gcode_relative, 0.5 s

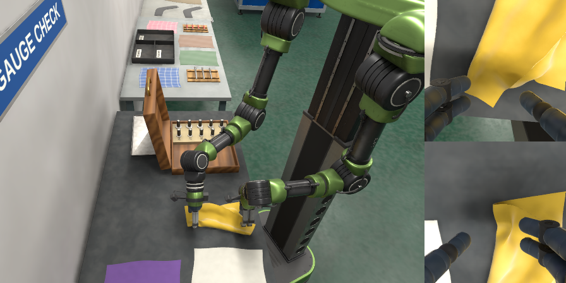R 518 30 70, 0 1 -100, -35 -94 -1, 49, tips 0 -34 146, 12 32 146, -12 33 147. L 346 103 76, 0 -1 -100, -35 -94 1, 49, tips 0 34 145, 12 -33 147, -12 -33 147. Base. Camera 813 597 1015, -39 -64 -66, -89 46 7

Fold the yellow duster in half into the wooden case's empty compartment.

T1 G91 G1 X-2.3 Y-38.4 Z24.1 A0.0 B0.0 C0.0 S49.6
T2 G91 G1 X-13.2 Y-55.7 Z21.8 A0.0 B0.0 C0.0 S50.1
